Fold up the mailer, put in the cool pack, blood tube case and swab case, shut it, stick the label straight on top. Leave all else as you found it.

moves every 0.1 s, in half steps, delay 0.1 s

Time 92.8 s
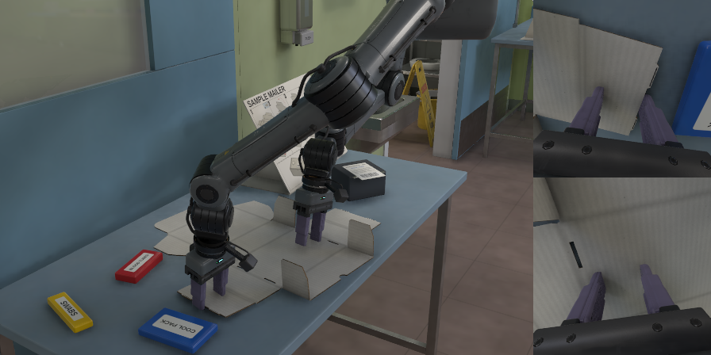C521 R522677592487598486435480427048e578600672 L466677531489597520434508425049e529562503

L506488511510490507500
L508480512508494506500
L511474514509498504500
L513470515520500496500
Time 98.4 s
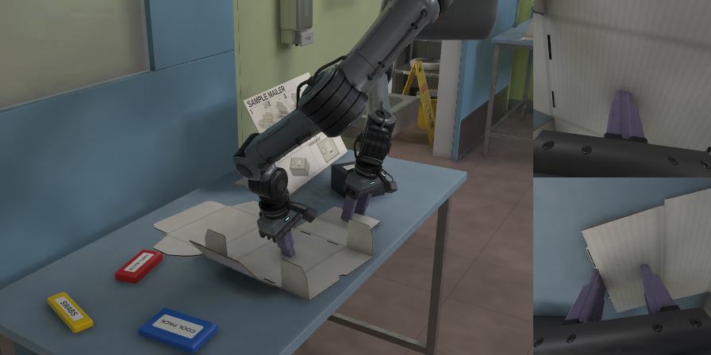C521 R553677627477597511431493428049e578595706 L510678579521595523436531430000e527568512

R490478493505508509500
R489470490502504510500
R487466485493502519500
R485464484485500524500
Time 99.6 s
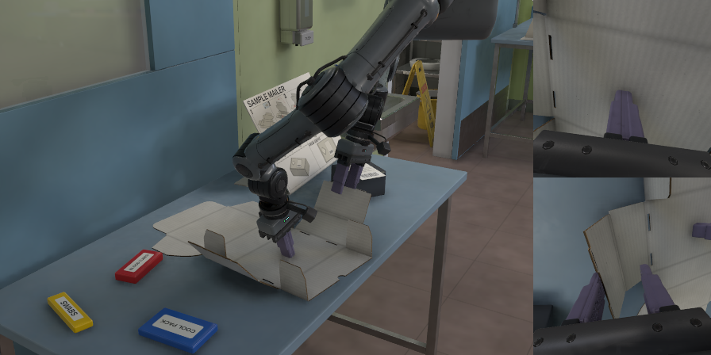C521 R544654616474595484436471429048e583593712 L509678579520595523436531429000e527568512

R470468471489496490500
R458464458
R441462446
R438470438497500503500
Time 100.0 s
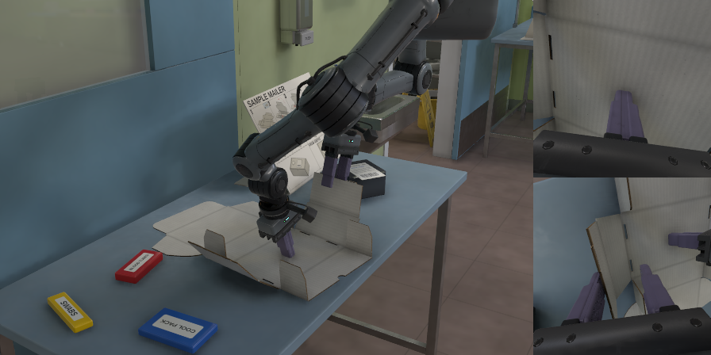C521 R536646607480596478436470429048e602599694 L509678579520595523436531429000e527568512

R440482435495500506500
R439492432494502508500
R448498445493500506500e444502463
R475500473e473500481
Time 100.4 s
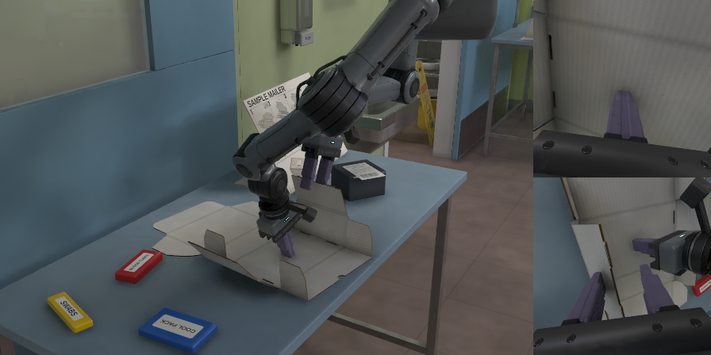C521 R523643593477594475437465430048e590601681 L509678579520595523436531429000e527568512

Re493500497
hold
hold
R532504473503500499460
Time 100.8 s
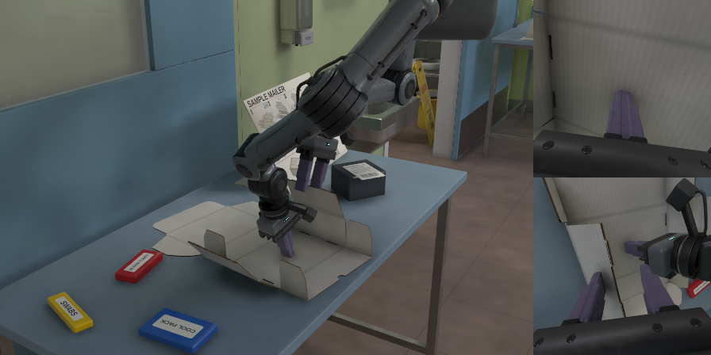C521 R521643591476593473438464430048e587601678 L509678579520595523436531429000e527568512

R564506443503500497460
R573506432503502497460
R574506435503500497500
R574510440504500495460
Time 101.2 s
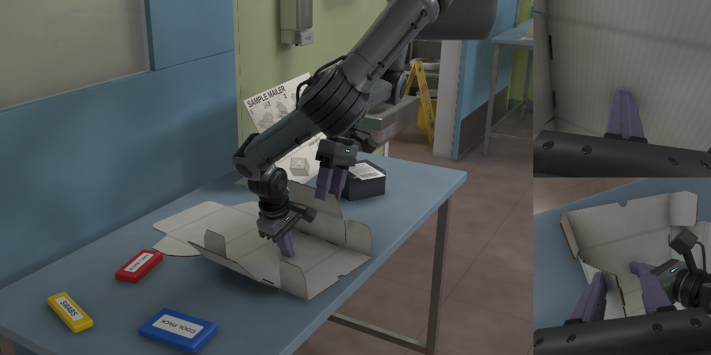C521 R533644579477594476437467430037e581601677 L509678579520595523436531429000e527568512

R580514447505500494470
R584528471512500488500
R586544496517500482500
R582560505520500481500
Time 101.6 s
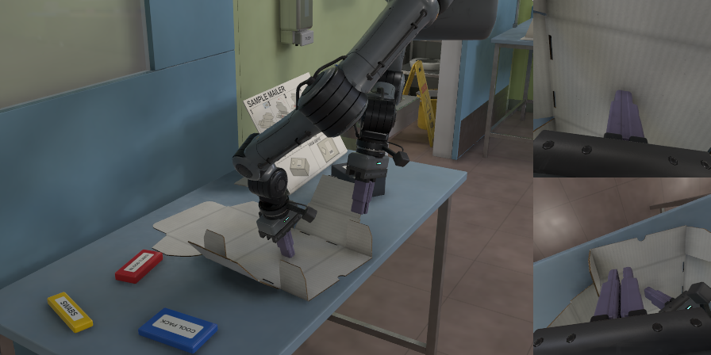C521 R551649570484597483435477428001e579600669 L509678579520595523436531430000e527568512

R570570506520500481500
R540580503519500482500
R514584502516500485500
R503554503
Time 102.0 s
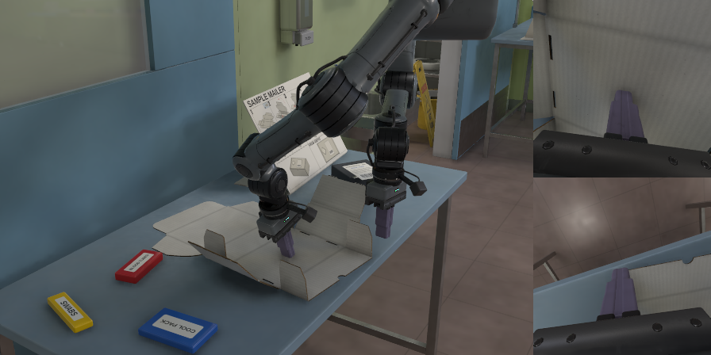C521 R563665571498600498433497426000e586600661 L509678579520595523436531430000e527568512

R503518503502500496500
hold
hold
hold
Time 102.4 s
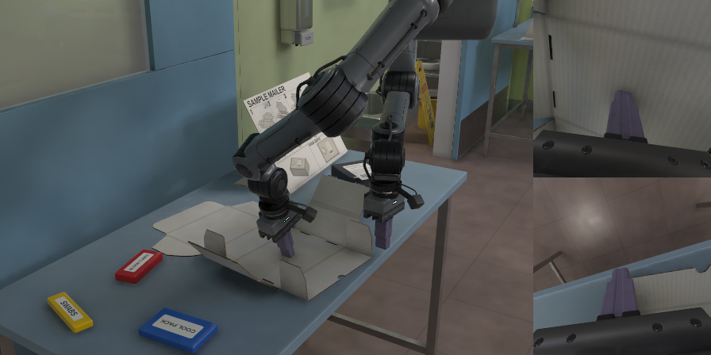C521 R563670571500600500433500426000e586599657 L509678579520595523436531430000e527568512

hold
R499500502
hold
R500500500
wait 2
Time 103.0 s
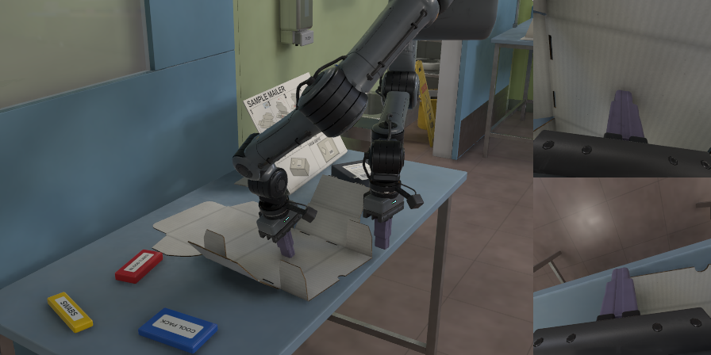C521 R563670571500600500433500426000e586599657 L509678579520595523436531430000e527568512

hold
R497500507
R492500512
R491500514
R492496512
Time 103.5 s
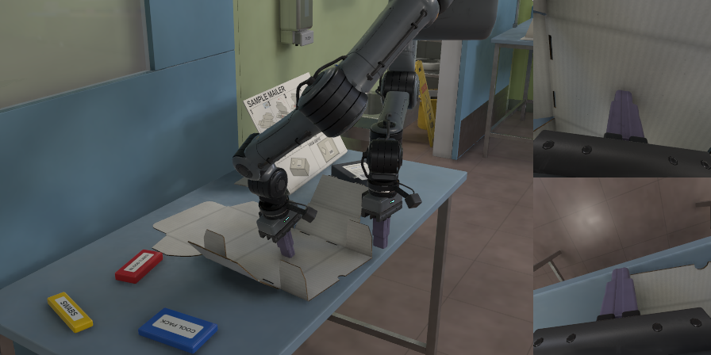C521 R561669572500600500433500426000e586600658 L509678579520595523436531430000e527568512

R490490511
R490482513
R485476517
R479474521
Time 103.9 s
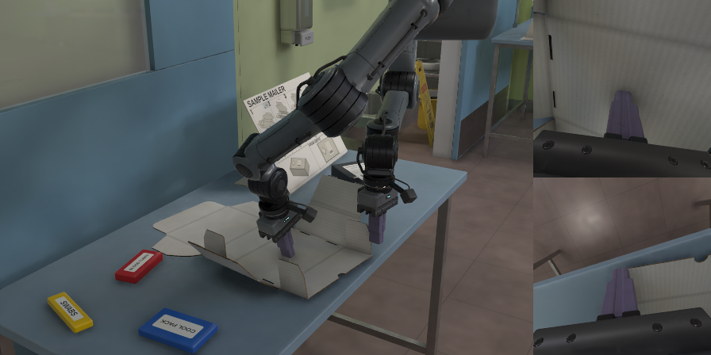C521 R559667574500600499433500426000e587600660 L509678579520595523436531430000e527568512

R470472528
R462472535
R456478543
R451486548
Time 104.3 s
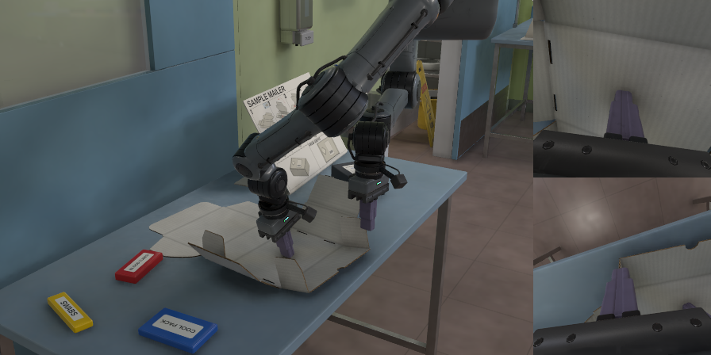C521 R554660579501600499433500426000e588600663 L509678579520595524436531429000e527568512

R508506497500500500500 L500504504500500500510
L500502504500500500505
R513510491
hold
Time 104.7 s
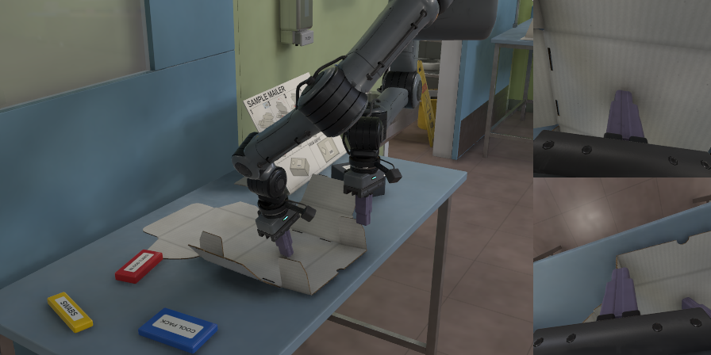C521 R553659580501600499433500426000e589601664 L509677580520595524436531429000e527568512

hold
hold
hold
R509494495 L503490499500500500540
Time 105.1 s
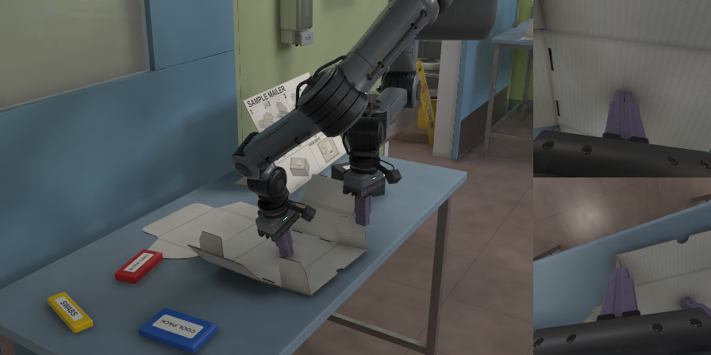C521 R552659580501600499433500426000e588601664 L509677580520595524436531430000e527568512

R518490491500498500500 L501478498499500502540
R523492489500496500500 L492482494490496507540
R522498490502494501500 L485494489483494512540
R523502493502492501500 L484502488479492517540
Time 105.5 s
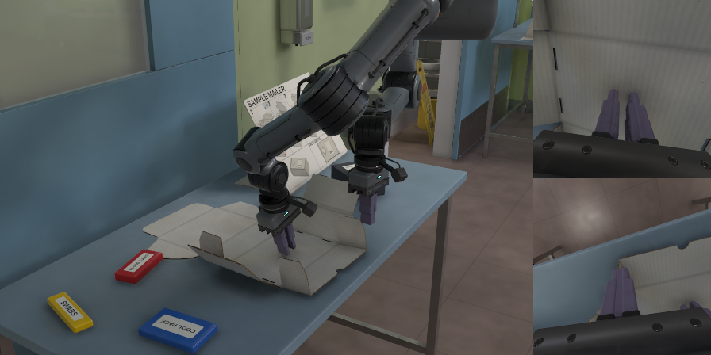C521 R556657578501600499434500425000e589601663 L508674579517596521436527428021e526567511

R523506493500492500500 L483502484476492518535
R520512496500494500500 L483502485479492517500
R514518498500496500500 L484504488480494515500
R505524498 L491508491487496509500
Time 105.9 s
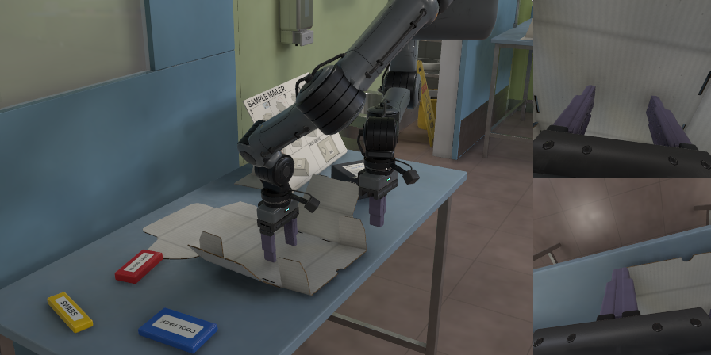C521 R560659577500600500438500421000e588600663 L504675576504600506439507421071e526567512

R502526501500498500500 L497514497
R498526499 L501518498
R498526499 L500518500
R497526501 L499516502
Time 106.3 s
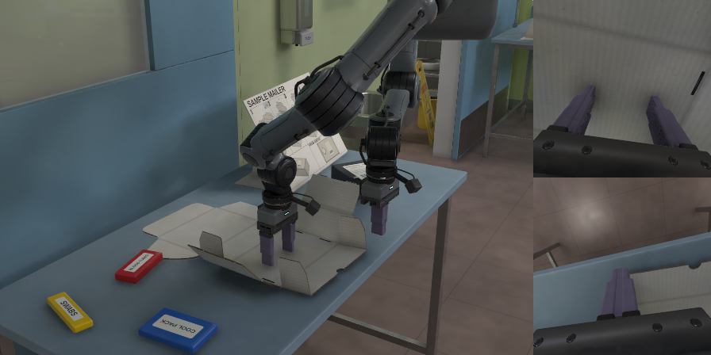C521 R561664577500600500440500420000e588600663 L503677575500600500440500420071e525569515

R499522502 L500514500
R498514504 L500516500
hold
hold
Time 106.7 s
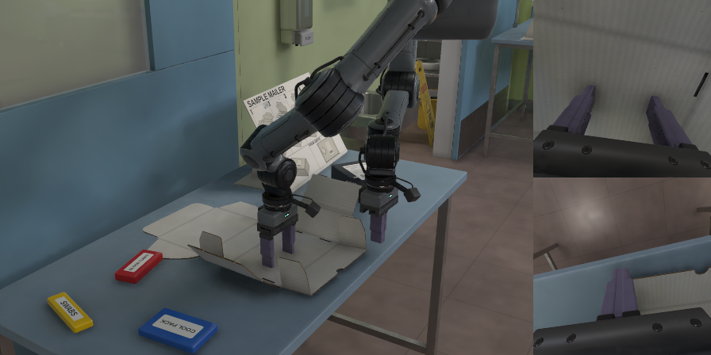C521 R561669577500600500440500420000e587600663 L503678575500600500440500420071e526569515

hold
R498502504500502500500
R495504506500504500500
R492502507
R490498508
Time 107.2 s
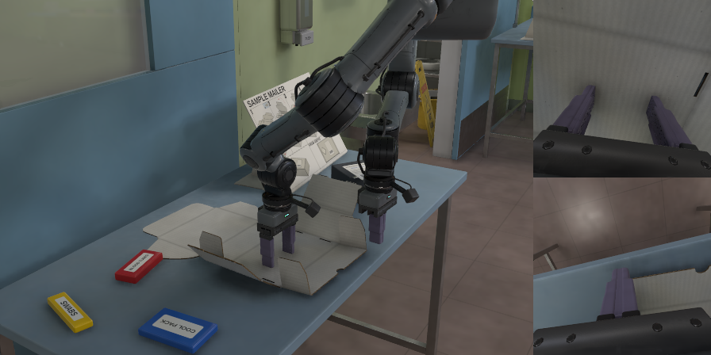C521 R560669577500600500438500421000e587600663 L503678575500600500440500420071e525569515

R489488510
R488480512
R484474515
R480474519
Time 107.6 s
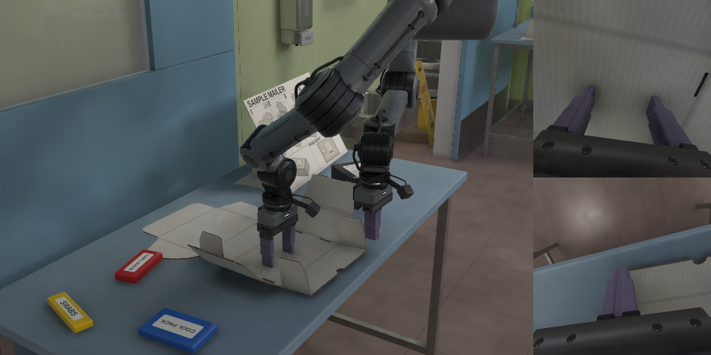C521 R557667579500600499438500421000e588601664 L503678575500600500440500420071e525569515

R471472524
R462470531
R454476538 L500516500
R449484543
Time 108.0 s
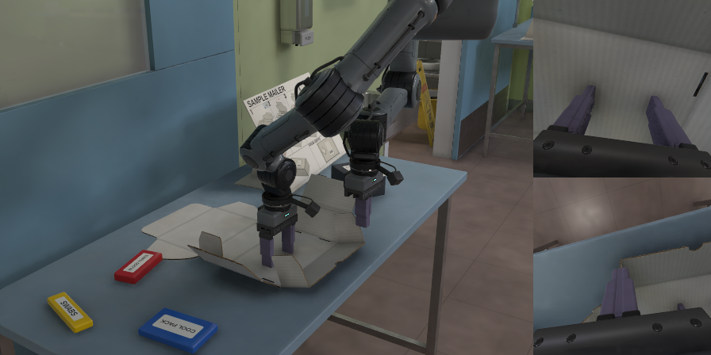C521 R552660583500600499438499421000e589601666 L503678575500600500440500420071e525569515

R447496544
R448506546
R453516544
R459524541
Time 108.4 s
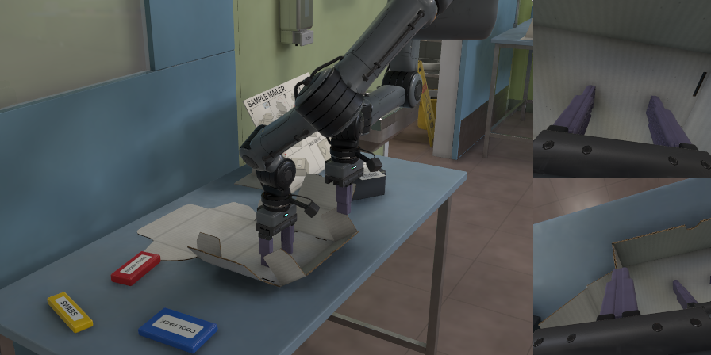C521 R541656591500600499438499421000e589601668 L503678575500600500440500420070e525569515

R471530533
R482532525
R495530515
hold
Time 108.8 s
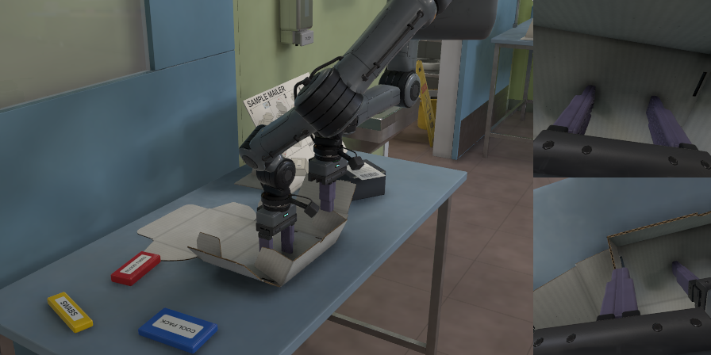C521 R533657597499600499438499422000e588601669 L503678575500600500440500420070e525569515

hold
hold
R506514505503494499500
R499508506503490499500
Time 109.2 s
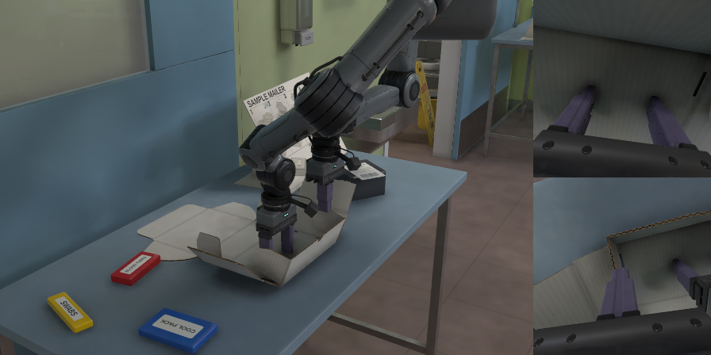C521 R532658597500600499438499421000e588601669 L503678575500600500440500420070e525569515

R493510510500492500500
R489514515
R488516516
R488516516
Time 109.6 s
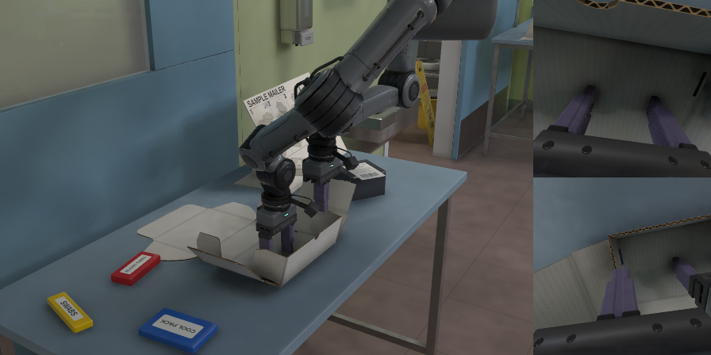C521 R529658599500600500442499419000e588601669 L503678575500600500440500420070e525569515

hold
hold
hold
R495472506
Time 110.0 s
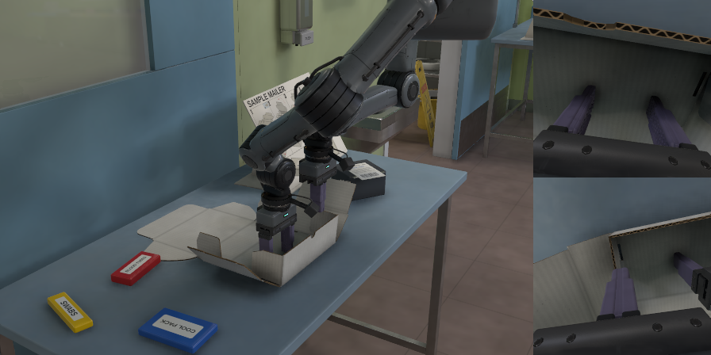C521 R528659600500600500442499419000e587601669 L503678575500600500440500420070e525569515

R483444512
R457458526
R437490546
R426506556
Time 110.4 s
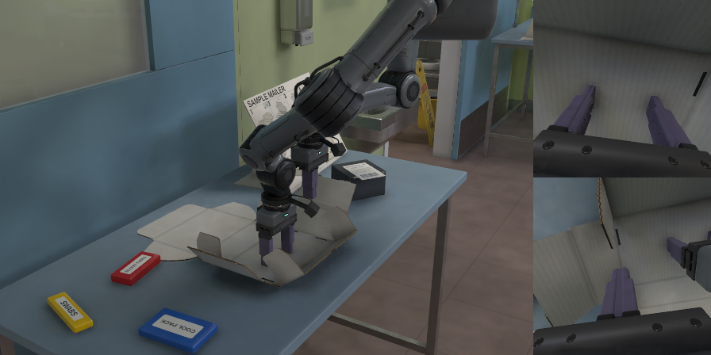C521 R521651605500600500442499418000e587601667 L503678575500600500440500420070e525569515

R426508556
R428508555
R428508555
R429510558
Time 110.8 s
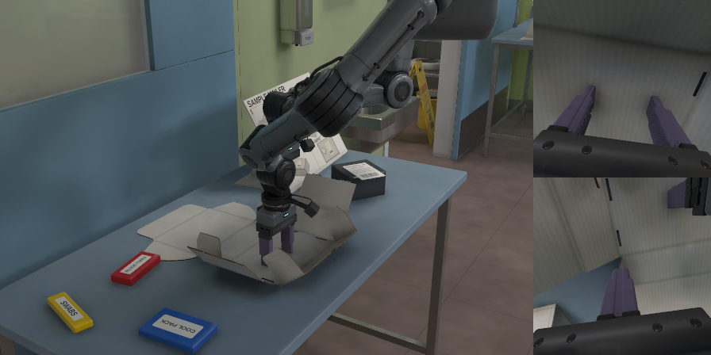C521 R505653617500600500442500418000e582600666 L503678575500600500440500420070e525569515

R428512559
R434520558
R442532550
R465558532
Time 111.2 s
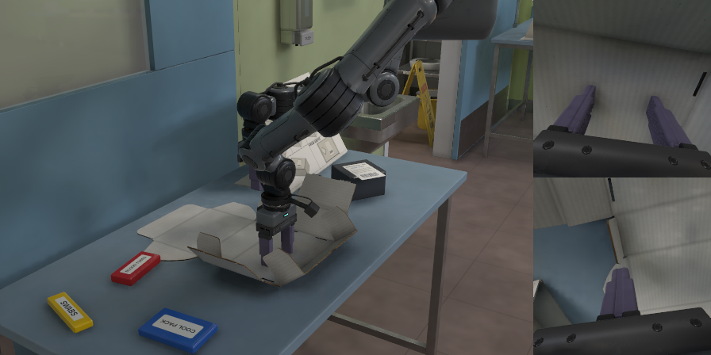C521 R489657629500600500442500418000e573599666 L503678575500600500440500420070e525569515

R486576516e469492519
R499554506
hold
hold
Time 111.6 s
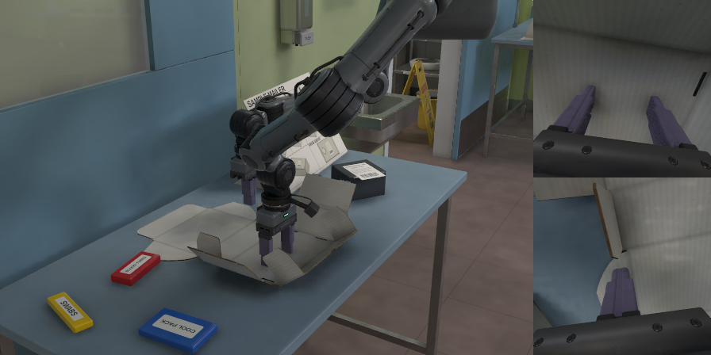C521 R485668632500600500442500418000e566597669 L503678575500600500440500420070e525569515

hold
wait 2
R503502499
hold
hold
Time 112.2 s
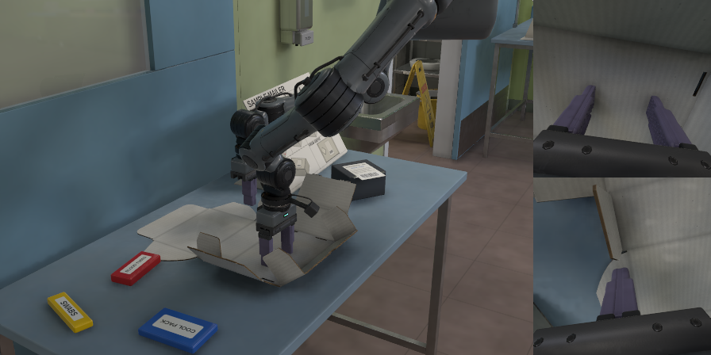C521 R486668632500600500442500418000e566597669 L503678575500600500440500420070e525569515

hold
R512504497 L502518496
R522508490 L500518496
R520506490 L498518495
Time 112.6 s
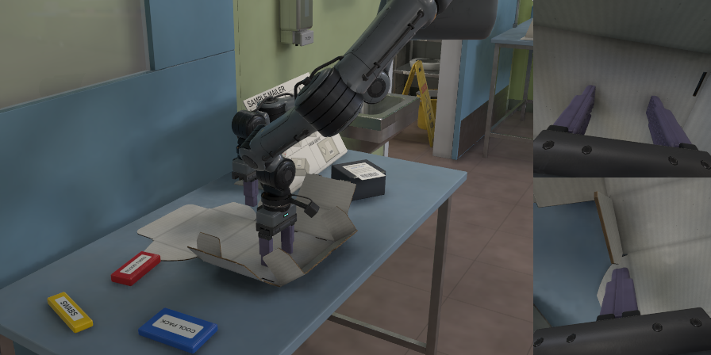C521 R487669631500600500442500418000e567597669 L503678575500600500440500420070e525569515

R512498492
R513488491503500503500
R517480488507500508500
R522476486510500511500
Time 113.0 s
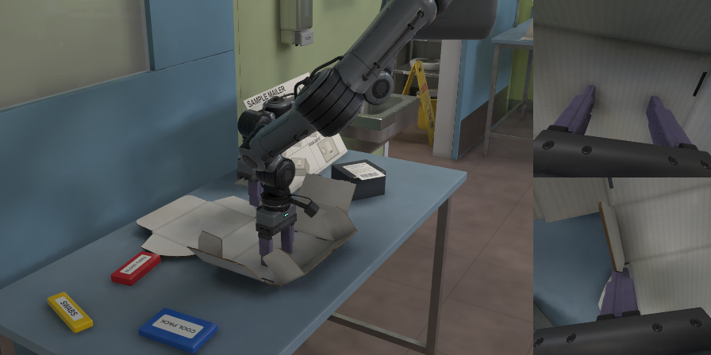C521 R490667630497600502442500419000e569598670 L503678575500600500440500420070e525569515

R526474481511500514500
R535472477512498517500
R541472473514498517500
R533486480508500510500
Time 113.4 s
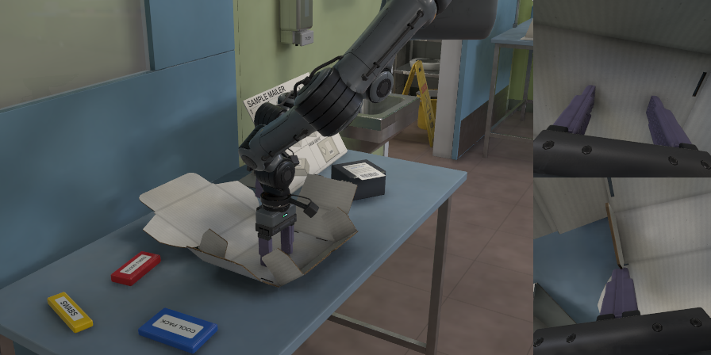C521 R494660626484598511442500419000e571599678 L502678575500600500440500420070e525569515

hold
hold
hold
R530494479507500508500
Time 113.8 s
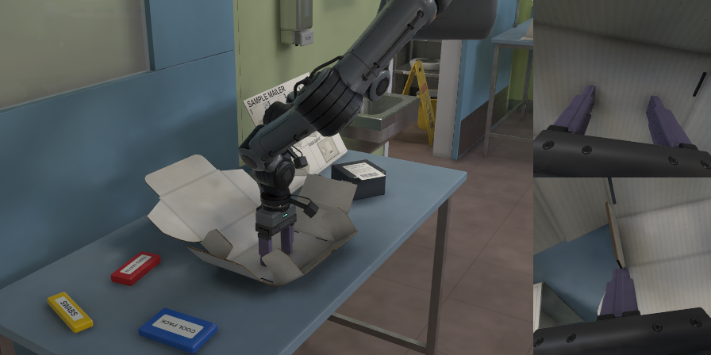C521 R496659625480597514441500419000e570598682 L502678575500600500440500420070e525569515

R551486462512500517500
R560494461508500510500
R554504465
R547510469501500498500
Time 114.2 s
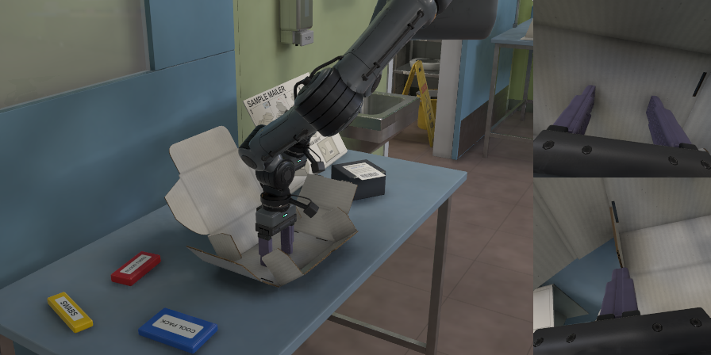C521 R505656618472594520441500419000e565596686 L502678575500600500440500420070e525569515

R539514472
R532516478
R525516483
R515510491
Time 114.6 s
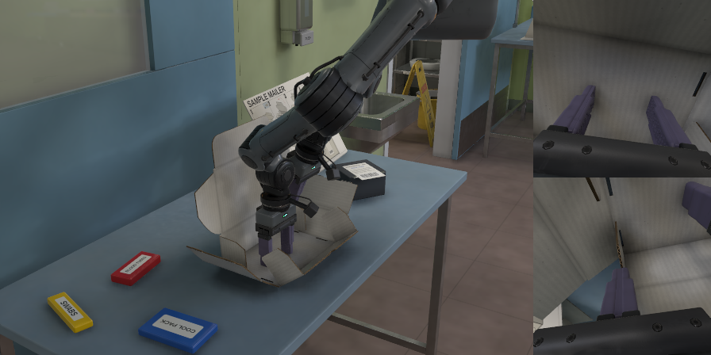C521 R513658612472594520441500419000e565596684 L502678575500600500440500420070e525569515

hold
hold
R500502500
L502516496500500500504
R502502501 L502500496
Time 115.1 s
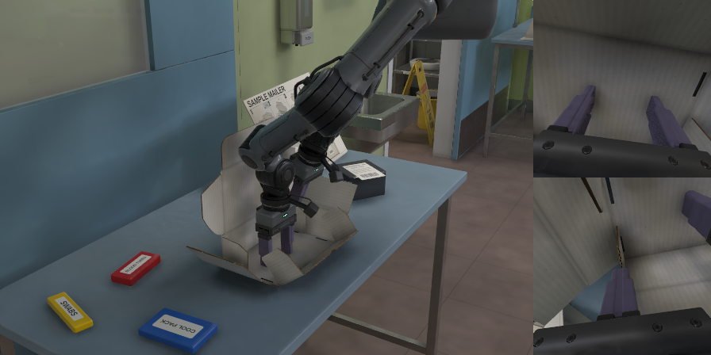C521 R514659611472594520441500419000e565596683 L502678575500600500440500420070e525569515

R504504502 L500476496500504500500
R505504498 L494436489500522500500e483462475
R504504495 L489406482500544500500e477442463
L489398475500556500500e483438461
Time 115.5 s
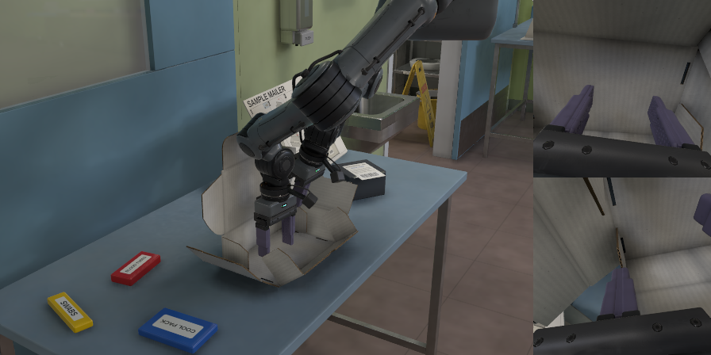C521 R515659611472594520441500419000e565597683 L502669573500600500431500428074e524565512

L492406474500558500500
L495432467499560502500
L500458458498562504500
L507482451499564506500
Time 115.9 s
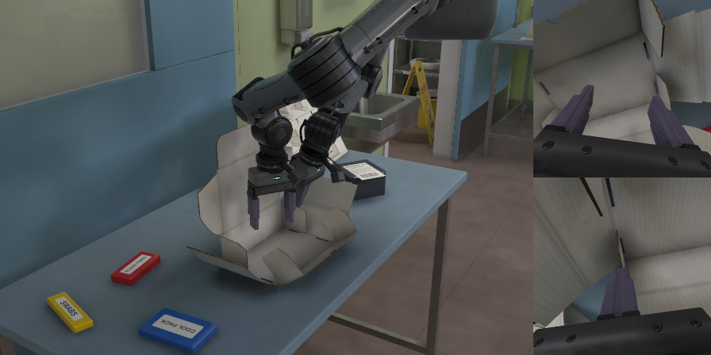C521 R515659611472594520441500419000e565597683 L500651566498600500406498465074e522553503

L508498449501564507500
L509506447501562507500
L509508447500562509500
L510510445500562509500e541472455
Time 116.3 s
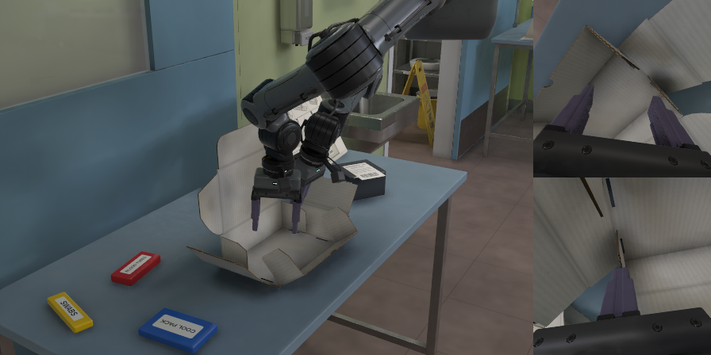C521 R515659611472594520441500419000e565597683 L502650555493600503401493513074e529547493

L509512447501560507500e539472459
L507528452501552507500e536486470
L505544465501542507500e525500485
L497536488500526504500
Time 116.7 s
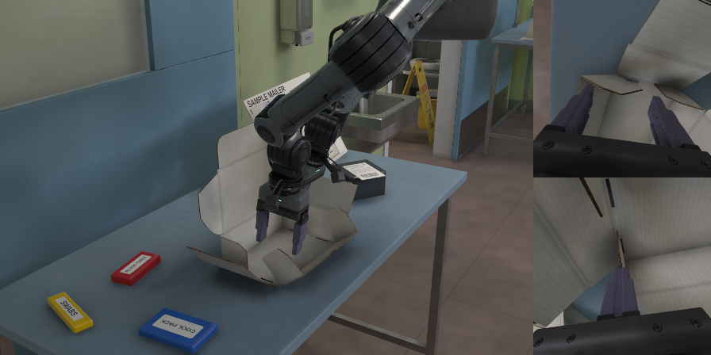C521 R515659611472594520441500419000e565597683 L503655544489599507416488552074e537542484

L486518507
L479504517499500497500
L476498520496500494500
L472496522494500493500
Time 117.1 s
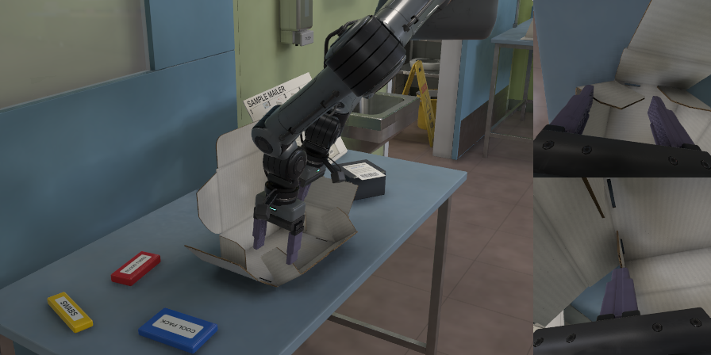C521 R515659611472594520441500419000e565597683 L500658545490599507420488558075e536544486

L471498524494500493500
L470502526495498491500
L469506525493498490500
L469512525494500493500
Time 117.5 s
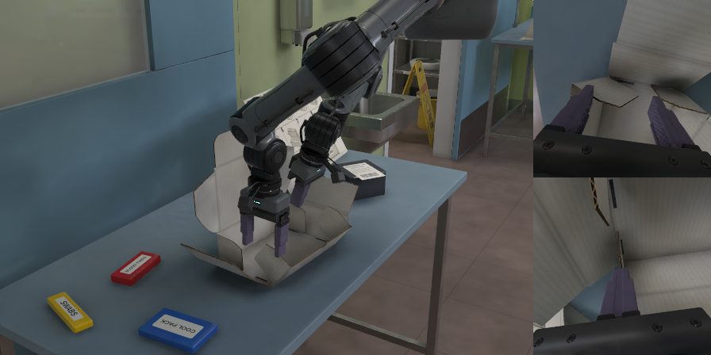C521 R515659610472594520441500419000e565597683 L494657550498600502419497559075e527546493

L471516524
L480518519500500500500
L486520516
L490520511
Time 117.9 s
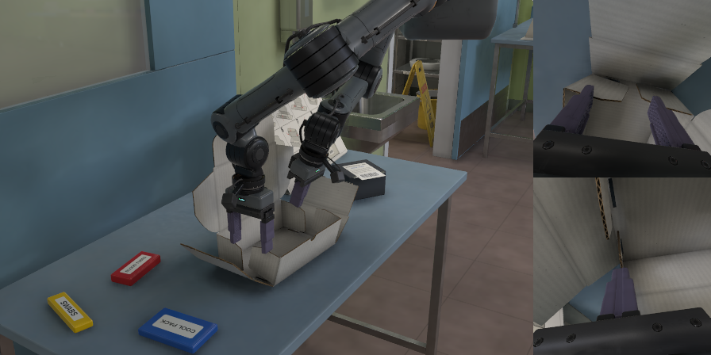C521 R515659611472594520441500419000e565597683 L488659554501600500419501559074e521548502

L497520505
L504520502
L507522499
hold
